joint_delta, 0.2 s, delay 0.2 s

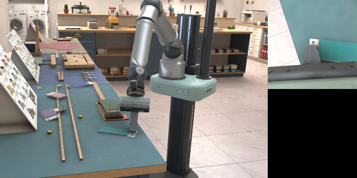R joints -7 49 12 92 49 6 110, 705 228 18, 52 35 -78, 56 -83 1, 0. Torso joints 529. Camera 1545 837 471, -78 -57 -28, -60 80 4

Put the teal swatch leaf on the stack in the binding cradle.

R369504303394325716527550
